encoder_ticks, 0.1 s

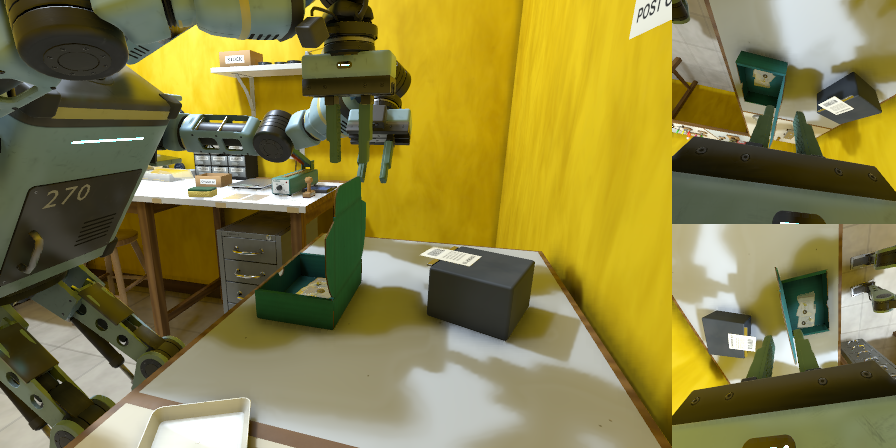R joints 146 6 -103 39 112 -99 -54, 668 -119 988, 1 1 -100, -100 7 -1, 28. L joints 117 3 -37 43 75 -101 -59, 678 38 940, -4 -57 -82, 100 -7 0, 29. Torso joints 282. Base. Camera 763 -614 1028, -22 94 -26, 97 22 0
3712,2118,876,2496,3319,917,1439,28,3382,2088,1627,2535,2906,901,1372,29,282,0,0,2048

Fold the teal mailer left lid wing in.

3711,2127,875,2513,3316,925,1447,28,3375,2087,1626,2544,2905,904,1377,29,282,0,0,2048
